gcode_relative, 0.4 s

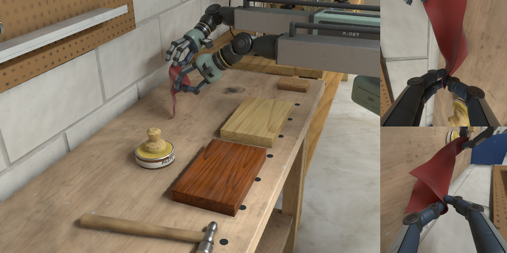R 592 -659 156, 78 35 -53, 42 34 84, 7, tips 0 -5 145, 12 7 147, -12 31 147. L 632 -483 146, 66 -49 -57, -46 34 -82, 0, tips 0 6 145, 12 -3 147, -12 -3 147. Camera 969 613 615, -28 -84 -47, -94 34 -5

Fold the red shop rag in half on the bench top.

T1 G91 G1 X-29.1 Y-2.5 Z-24.2 A-0.2 B0.2 C3.1 S0.1
T2 G91 G1 X-28.5 Y-1.5 Z-22.4 A1.3 B1.8 C2.6 S0.0
